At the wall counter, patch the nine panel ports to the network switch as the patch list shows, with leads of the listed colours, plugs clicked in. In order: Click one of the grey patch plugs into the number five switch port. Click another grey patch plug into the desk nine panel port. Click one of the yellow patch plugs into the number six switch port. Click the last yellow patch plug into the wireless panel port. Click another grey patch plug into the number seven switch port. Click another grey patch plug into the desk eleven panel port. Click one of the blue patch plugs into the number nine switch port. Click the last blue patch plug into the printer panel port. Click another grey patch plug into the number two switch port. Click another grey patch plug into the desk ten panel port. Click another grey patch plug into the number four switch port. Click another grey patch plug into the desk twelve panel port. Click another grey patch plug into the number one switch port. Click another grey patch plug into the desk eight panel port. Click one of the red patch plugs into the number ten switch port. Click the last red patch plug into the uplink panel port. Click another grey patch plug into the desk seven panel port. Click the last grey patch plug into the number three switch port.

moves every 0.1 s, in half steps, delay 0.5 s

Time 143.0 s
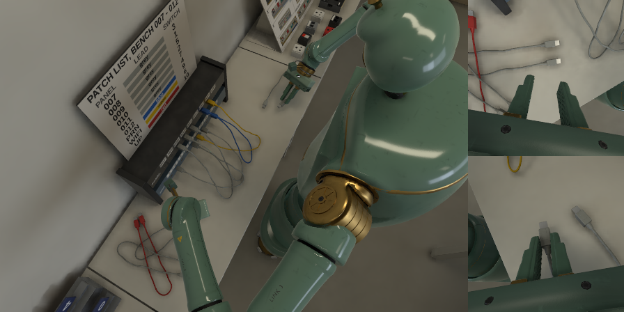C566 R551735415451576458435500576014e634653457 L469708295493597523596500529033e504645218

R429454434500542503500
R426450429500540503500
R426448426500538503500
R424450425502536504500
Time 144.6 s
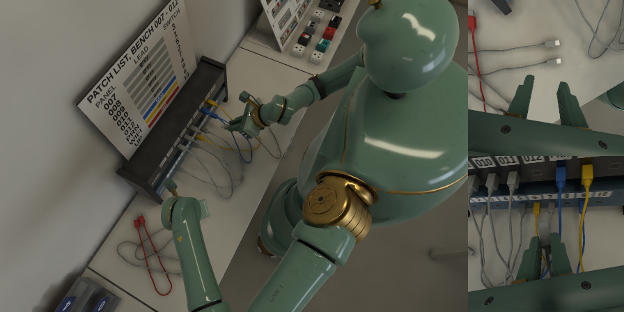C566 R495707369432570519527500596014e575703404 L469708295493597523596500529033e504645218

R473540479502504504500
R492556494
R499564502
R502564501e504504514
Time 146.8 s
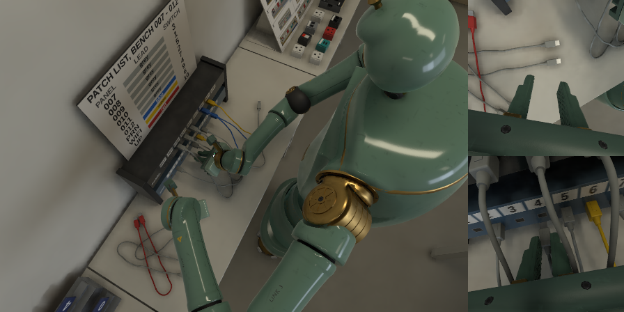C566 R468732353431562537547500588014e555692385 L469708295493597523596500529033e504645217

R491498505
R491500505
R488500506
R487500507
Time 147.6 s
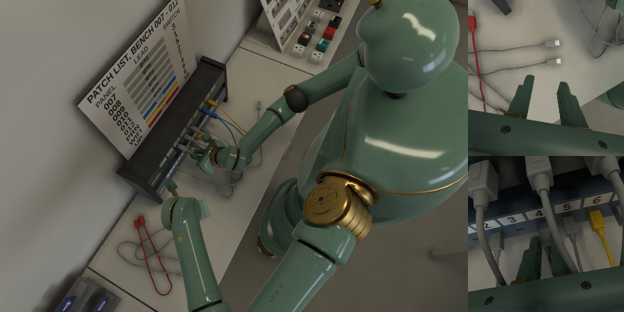C566 R464731355432563536547500588014e553690385 L469708295493597523596500529033e504645217

R493500505
R498500503
R502500501
hold
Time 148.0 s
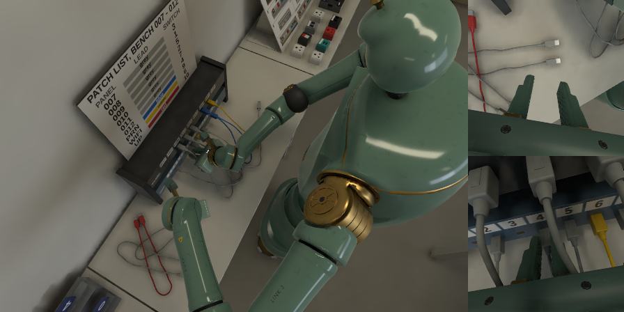C566 R463731355432564536547500588014e552689385 L470707295493597523596500529033e504645217

R502500501
hold
hold
R504500501
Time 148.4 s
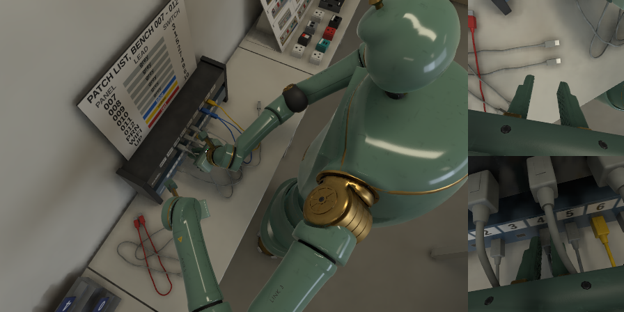C566 R462731356432564536547500588014e551689385 L469708295493597523596500529033e504645217

R506500499
hold
hold
R502498501500500500500
hold
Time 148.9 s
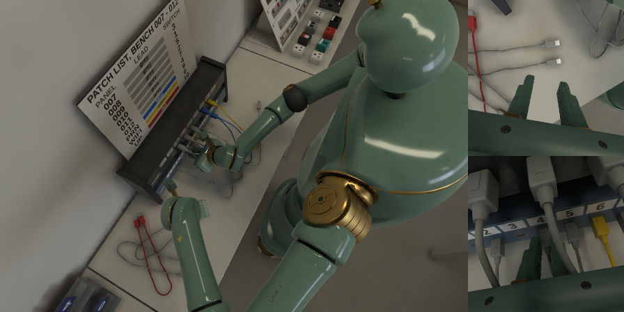C566 R462731356432563536547500588014e552689385 L469708295493597523596500529033e504645217

hold
hold
R502498501500500500500
hold
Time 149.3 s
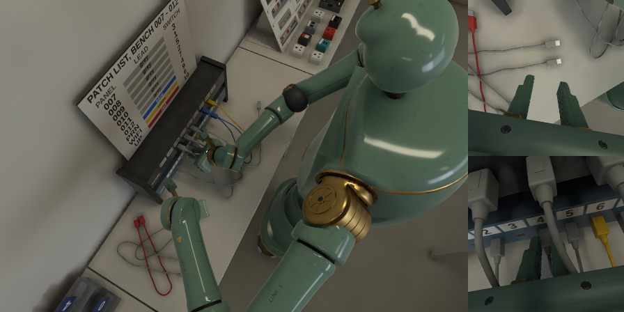C566 R462731356431563536546500589014e552689385 L469708295493597523596500529033e504645217

hold
hold
R500500500500500500511
hold
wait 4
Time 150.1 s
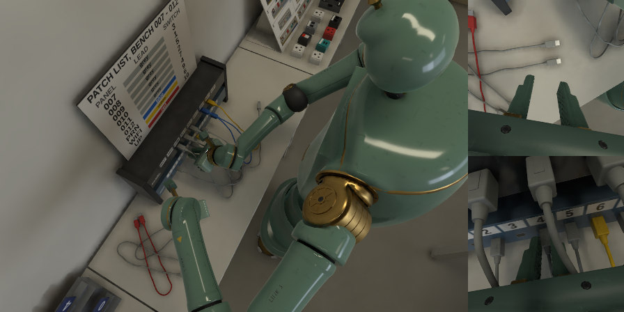C566 R462731356431563536546500589014e552689385 L469708295493597523596500529033e504645217

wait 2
R507496498
R528484487500502500500
R553474475500502500508
R566466468
R566458468e533528488
R558438472e522518484
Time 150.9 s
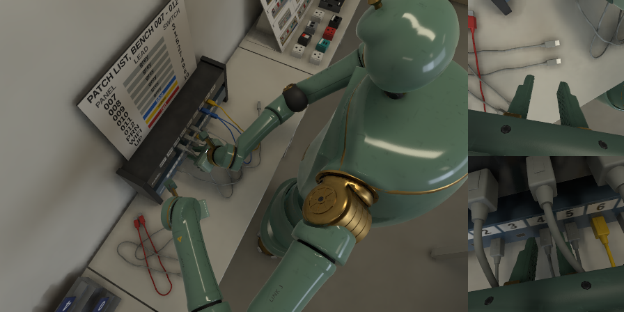C566 R462731356431563536546500589025e552689385 L469708295493597523596500529033e504645218

R547422479e507506491 L505500509502502501500
R536414500500500497500e501502496 L523504546506504502500
R530418526498498493500e508506506 L540508582510506503500
R541452558494494488500e530524526 L549508602512508504500
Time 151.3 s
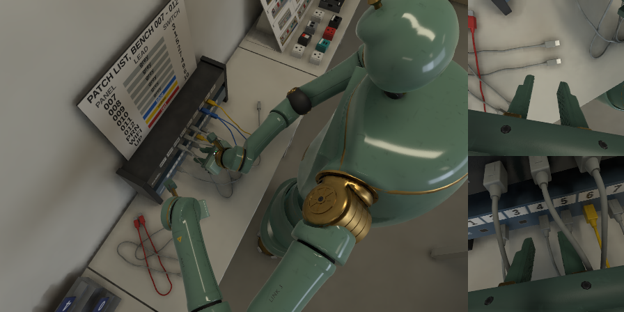C566 R471727351431563536546500589033e557694384 L469708295493597523596500529033e504645217

R555488582492490484500e554538545 L551508606512510504500
R564506593492488481500e564540555 L551508606515510504500
R566508595493488479500e565532556 L551508604515508504500
R564508593493488479500e563524552 L551508601513508503500
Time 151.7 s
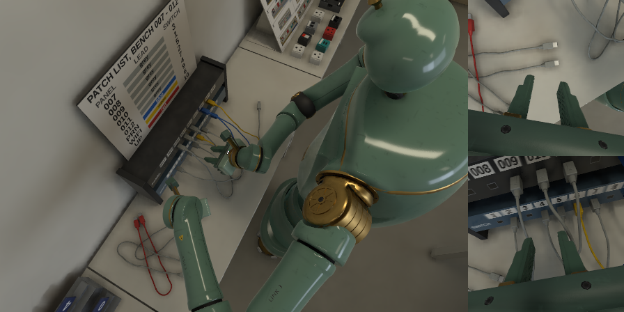C566 R481712347432564535546500589033e560696383 L471708298493597525596500528033e503647219

R564508593493488479500e561520548 L549508602513508503500
R566508595493488479500e561516545 L551510604513510503500
R564510596496488479500e556508554 L551510604516510502500
R566510595496488479500e554502558 L551508601516508502500
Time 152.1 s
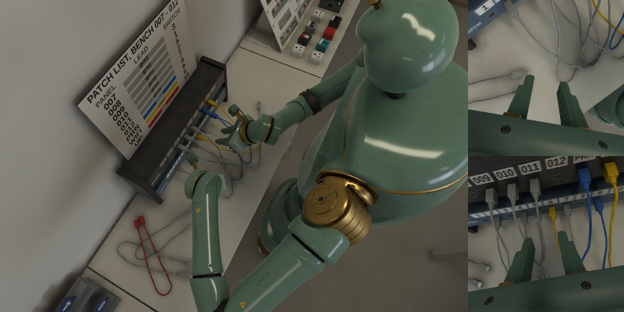C566 R491706362436572527540501592033e569703391 L481710320492594534598500522033e496660230

R566508595494488478500e554498555 L552508602514508501500
R566508595494488478500e555482579 L551508604514508501500
R567510596497488478500e559454620 L552510602514510501500
R569510597497488478500e565440625 L551512601514510501500
